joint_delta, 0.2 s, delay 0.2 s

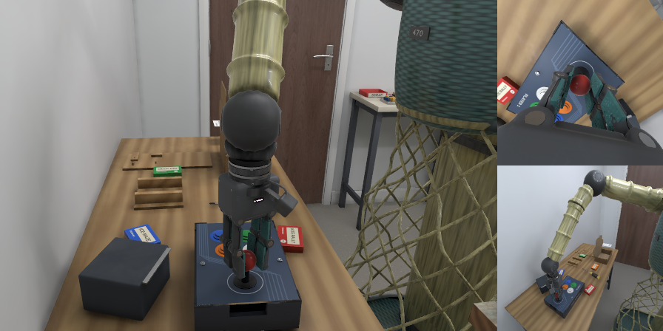R joints 110 -19 33 80 -42 -39 144, 699 246 111, 0 0 -100, 98 18 0, 31. Torso joints 814. Base. Camera 894 747 495, -33 -86 -38, -94 35 3

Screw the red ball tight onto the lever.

R498506508501481495481515 T499 B500500500
